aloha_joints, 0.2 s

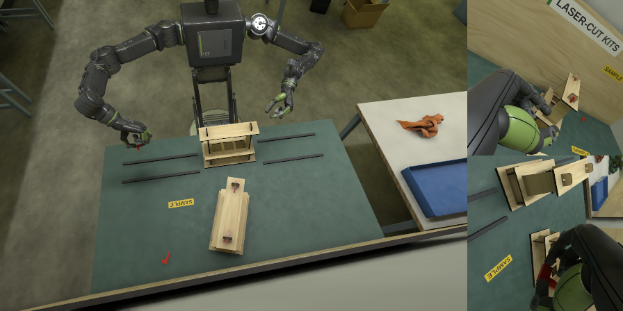R joints 100 53 -83 59 120 -82 -110, 597 -361 302, 56 -1 -83, -25 95 -18, 10, tips 17 29 107, 18 64 108, 6 44 67, -10 42 59, -21 40 54. L joints 50 65 -43 121 49 -35 111, 534 168 332, 36 -88 -30, -93 -38 -1, 7, tips 15 -31 125, 16 -62 125, 6 -44 75, -10 -40 66, -21 -39 60. Torso joints 440. Base. Camera 1052 -108 1050, -44 11 -89, 17 98 4
[0.875, 1.142, -0.746, 2.117, 0.853, -0.614, 1.935, 0.07, 0.015, -0.031, 0.125, 0.016, -0.062, 0.125, 0.006, -0.044, 0.075, -0.010, -0.040, 0.066, -0.021, -0.039, 0.060, 1.741, 0.933, -1.456, 1.034, 2.097, -1.438, -1.928, 0.10, 0.017, 0.029, 0.107, 0.018, 0.064, 0.108, 0.006, 0.044, 0.067, -0.010, 0.042, 0.059, -0.021, 0.040, 0.054, 0.440, 0.000, 0.000, 0.000]

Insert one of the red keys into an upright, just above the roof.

[0.877, 1.134, -0.744, 2.111, 0.863, -0.615, 1.941, 0.06, 0.015, -0.032, 0.125, 0.016, -0.062, 0.125, 0.006, -0.043, 0.075, -0.010, -0.040, 0.067, -0.021, -0.039, 0.060, 1.737, 0.938, -1.453, 1.060, 2.096, -1.416, -1.894, 0.07, 0.017, 0.030, 0.106, 0.018, 0.061, 0.107, 0.006, 0.044, 0.066, -0.011, 0.042, 0.059, -0.021, 0.040, 0.055, 0.440, 0.000, 0.000, 0.000]
